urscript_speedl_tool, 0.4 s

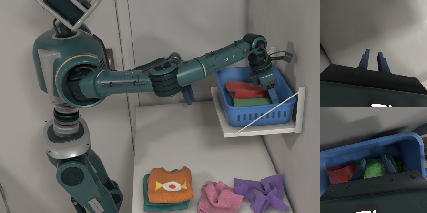R 317 699 1285, 33 94 1, 4 0 -100, 46. L 69 978 1832, 30 93 -20, -54 0 -84, 24. Base. Camera 1845, -4 48 88, 100 8 0

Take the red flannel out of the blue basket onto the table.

speedl(in_tool([-0.012, -0.001, 0.029, 0.00, -0.01, -0.01]), a=5) # right
rq_move(148) # right
speedl(in_tool([0.000, 0.000, 0.000, 0.00, 0.00, 0.00]), a=5) # left
rq_move(199) # left
set_base([0.000, 0.000, 0.000])
